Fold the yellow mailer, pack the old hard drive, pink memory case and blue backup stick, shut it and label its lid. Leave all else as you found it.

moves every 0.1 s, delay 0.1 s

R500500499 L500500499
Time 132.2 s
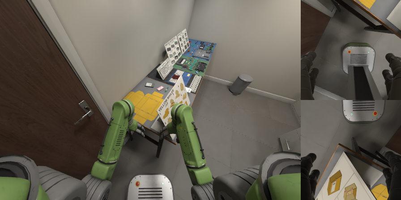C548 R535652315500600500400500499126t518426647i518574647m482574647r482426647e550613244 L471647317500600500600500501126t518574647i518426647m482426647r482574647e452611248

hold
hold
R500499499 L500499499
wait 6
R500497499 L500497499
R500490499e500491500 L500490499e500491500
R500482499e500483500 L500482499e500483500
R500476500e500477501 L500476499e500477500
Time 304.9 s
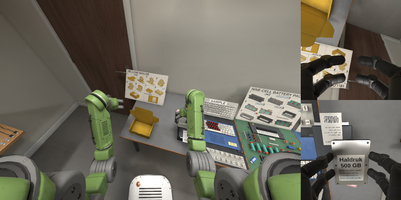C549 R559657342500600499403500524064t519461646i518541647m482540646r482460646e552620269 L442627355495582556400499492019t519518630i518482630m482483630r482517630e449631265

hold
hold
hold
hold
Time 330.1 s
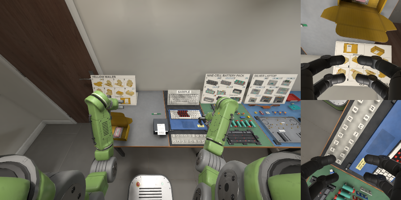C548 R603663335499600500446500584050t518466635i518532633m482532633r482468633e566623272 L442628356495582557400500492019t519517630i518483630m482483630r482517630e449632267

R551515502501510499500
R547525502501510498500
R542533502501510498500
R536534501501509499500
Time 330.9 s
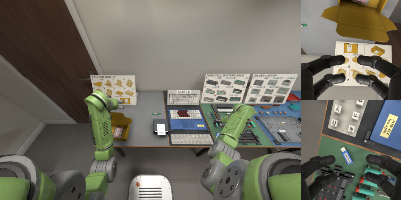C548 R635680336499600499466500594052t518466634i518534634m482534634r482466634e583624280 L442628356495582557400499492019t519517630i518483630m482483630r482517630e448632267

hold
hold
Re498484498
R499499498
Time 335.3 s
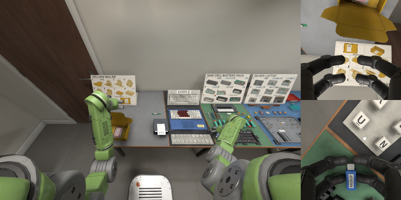C548 R636701332500600500430500571004t518489630i518509630m482517630r482483630e582629277 L442628356495582557400500492019t519517630i518483630m482483630r482517630e449632267

Rt500502499i500496498m500494498r500506498
Rm500494498
hold
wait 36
R499496499
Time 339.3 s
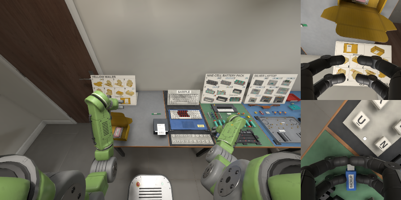C548 R636701331500600500430500571000t518490628i518505627m482515630r482485630e582629277 L442628356495582557400500492019t519517630i518483630m482483630r482517630e449632267

R499490499
R500480500
R500471500
R500461499
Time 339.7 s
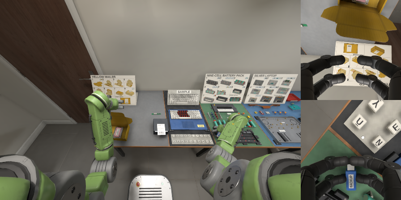C548 R636693331500600500430500571000t518490628i518505628m482515630r482485630e581628276 L442628356495582557400500492019t519517630i518483630m482483630r482517630e449632267

R497455498
R488457497500498500500
R477464496499496500500
R463479495499494500500
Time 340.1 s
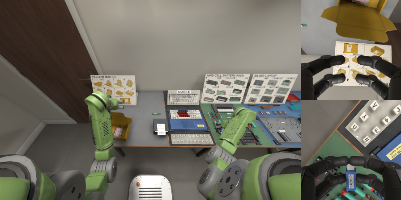C548 R631676330501600501428500570000t518490628i518505628m482515630r482485630e578626275 L442628356495582557400499492019t519517630i518483630m482483630r482517630e449632267

R452492494499492501500
R446498496499491501500
R446499500499491500500
R447499506500491501500
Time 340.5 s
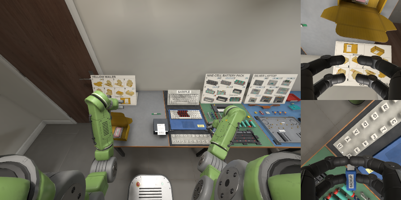C548 R613674329501600500421501562000t518490628i518505627m482515630r482485630e569629270 L442628356495582557400500492019t519517630i518483630m482483630r482517630e449632267

R448499510500491501500
R449499513500491501500
R449499513500491501500
R448499513500491501500
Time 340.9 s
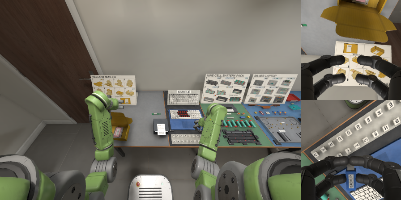C548 R591674334501600500414500551000t518490628i518505627m482515630r482485630e560631266 L442628356495582557400500492019t519517630i518483630m482483630r482517630e449632267

R448499512500492501500
R449498511500492501500
R448498510500491501500
R448498508500491501500
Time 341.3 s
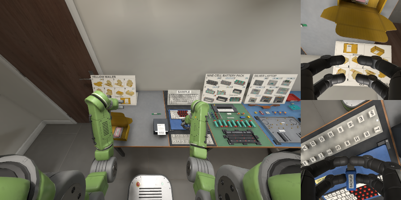C548 R569674339501600500408501540000t518490628i518505627m482515630r482485630e555631266 L442628356495582557400500492019t519517630i518483630m482483630r482517630e449632267

R448498505500491501500
R448498502500491501500
R447499499501491501500
R447499495501492501500
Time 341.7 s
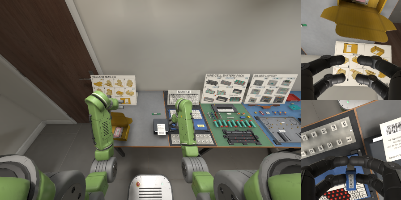C548 R546673341501600500404501527000t518490628i518505627m482515630r482485630e549631267 L442628356495582557400500492019t519517630i518483630m482483630r482517630e449632267

R448498492500492501500
R449498490500491501500
R449498488500491501500
R450498485500491501500
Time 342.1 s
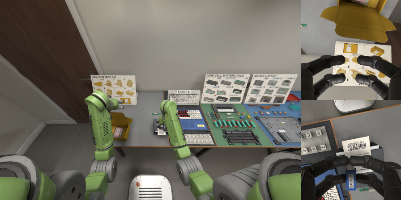C548 R524673338501600500401501514000t518490628i518505627m482515630r482485630e544632267 L442628356495582557400500492019t519517630i518483630m482483630r482517630e449632267

R451499482500491501500
R453499478500492501500
R457498477500492501500
R474498484
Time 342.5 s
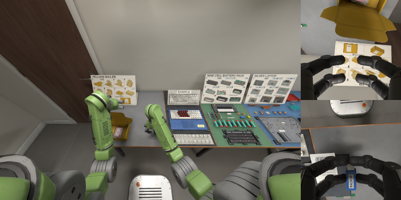C548 R501672329501600500400501500000t518490628i518505627m482515630r482485630e538632265 L442628356495582557400500492019t519517630i518483630m482483630r482517630e449632267

R491499494
hold
hold
hold
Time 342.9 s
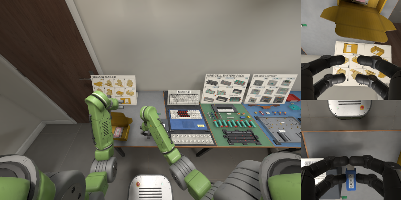C548 R498672328500600500400500499000t518490628i518505627m482515630r482485630e537632265 L442628356495582557400500492019t519517630i518483630m482483630r482517630e450632267

hold
R502499498
hold
hold
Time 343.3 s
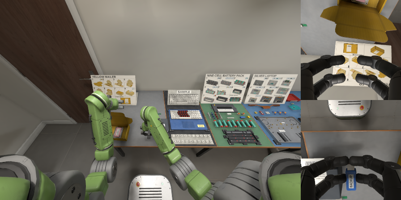C548 R499672328500600500400500499000t518490628i518505627m482515630r482485630e538632265 L442628356495582557400500492019t519517630i518483630m482483630r482517630e450632267

R501500500
hold
hold
hold
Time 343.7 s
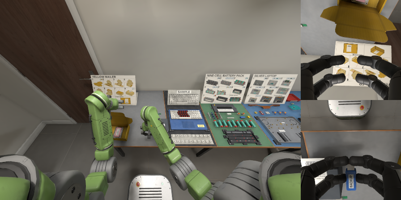C548 R499672328500600500400500499000t518490628i518505627m482515630r482485630e537632265 L442628356495582557400500492019t519517630i518483630m482483630r482517630e449632267

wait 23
B500501500
B500503499
B500505499
B500507499
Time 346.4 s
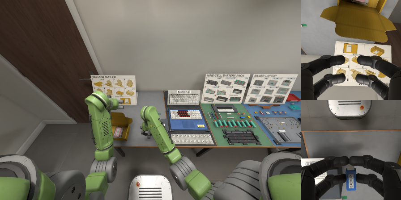C548 R499672328500600500400500499000t518490628i518505627m482515630r482485630e537632265 L442628356495582557400500492019t519517630i518483630m482483630r482517630e449632267

B500508499
B500508498
B500509498
B500510498
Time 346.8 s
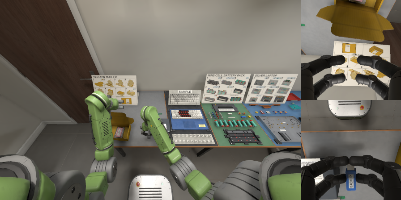C548 R499672328500600500400500499000t518490628i518505627m482515630r482485630e538632265 L442628356495582557400500492019t519517630i518483630m482483630r482517630e450632267

B500510498
B500510498
B500511499
B501510499
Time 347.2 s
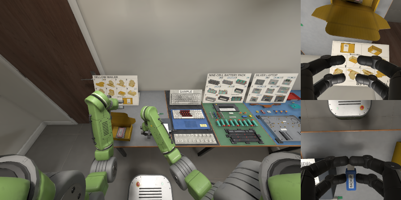C548 R499672328500600500400500499000t518490628i518505627m482515630r482485630e537632265 L442628356495582557400500492019t519517630i518483630m482483630r482517630e449632267

B501509498
B500508498
B500507499
B500505499
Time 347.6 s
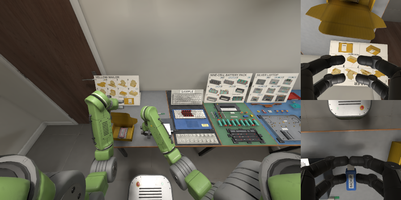C548 R499672328500600500400500499000t518490628i518505627m482515630r482485630e538632265 L442628356495582557400500492019t519517630i518483630m482483630r482517630e450632267

B500504499
hold
B500501500
B500501500
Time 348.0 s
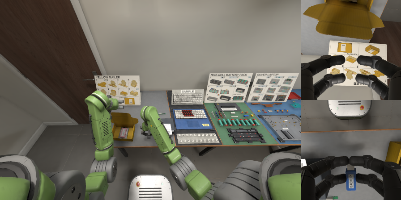C548 R499672328500600500400500499000t518490628i518505627m482515630r482485630e538632265 L442628356495582557400500492019t519517630i518483630m482483630r482517630e450632267

B500503500
B500504499
B500506499
B500507499
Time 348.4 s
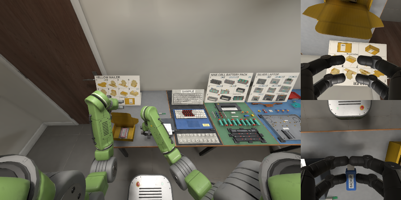C548 R499672328500600500400500499000t518490628i518505627m482515630r482485630e537632265 L442628356495582557400500492019t519517630i518483630m482483630r482517630e449632267

B500508499
B500509498
B500510498
B500510498
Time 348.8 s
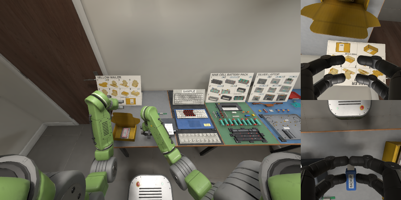C548 R499672328500600500400500499000t518490628i518505627m482515630r482485630e537632265 L442628356495582557400500492019t519517630i518483630m482483630r482517630e449632267

B500510498
B501510498
B501510499
B500509499
